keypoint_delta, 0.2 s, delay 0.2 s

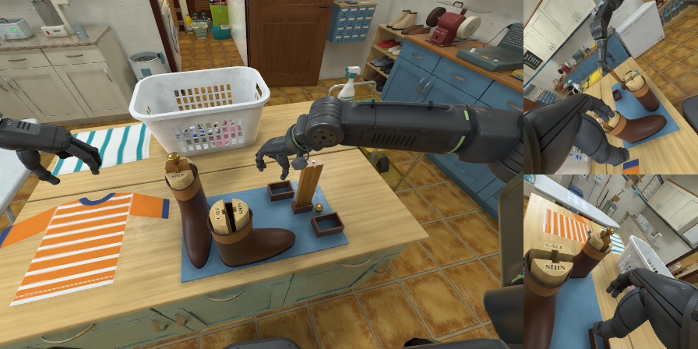R 28 396 367, -1 100 0, -83 0 56, 48, tips 13 9 105, 20 69 106, 6 69 105, -9 34 56, -19 34 49. L -354 296 268, 0 100 -1, -89 0 -47, 52, tips 13 -7 105, 20 -72 105, 6 -72 105, -8 -34 55, -18 -33 50. Base. Head -6 48. Camera 715, 0 74 67, 100 0 0

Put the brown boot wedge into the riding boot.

R590504561474499482531500521t500500500i500500500m500500500r500500500l500500500 L500500500497500498505500502t500500500i500500500m500500500r500500500l500500500 B500500500 E500500
